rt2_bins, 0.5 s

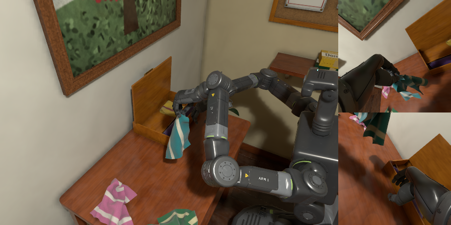R 558 -70 131, 7 5 -100, 81 58 9, 34, tips 15 22 124, 21 71 125, 4 71 125, -13 72 122, -28 74 109. L 569 160 352, 17 2 -99, -98 -14 -17, 0, tips 15 -39 125, 22 -52 126, 4 -52 126, -13 -47 121, -28 -49 109. Camera 237 894 982, 37 -69 -62, -88 -47 0

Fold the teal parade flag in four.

0 128 128 128 128 128 128 167 128 128 128 128 128 128 128 128 128 128 128 128 128 128 128 128 128 128 128 128 128 255 128 128 128 128 128 128 128 128 128 128 128 128 128 128 128
